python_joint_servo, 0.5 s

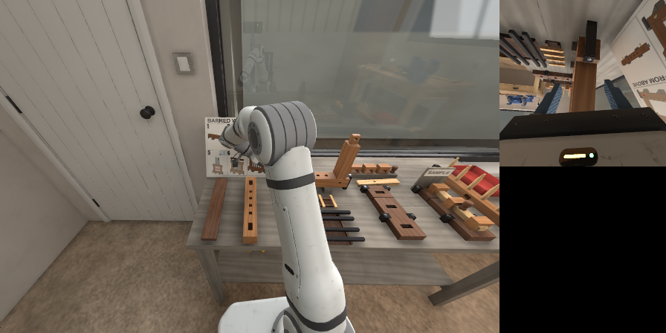R joints -17 28 95 -50 82 116, 587 -19 913, -1 -79 -61, 98 9 -15, 72. Torso joints 319. Base. Camera 10 142 1363, 78 -8 -62, -10 -100 0
arm.servo_j([-0.289, 0.496, 1.663, -0.870, 1.433, 2.029])
arm.gripper.move(0.072)
torso.move(0.319)
base.move(0.000, 0.000, 0.000)

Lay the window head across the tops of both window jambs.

arm.servo_j([-0.388, 0.465, 1.765, -0.994, 1.426, 1.802])
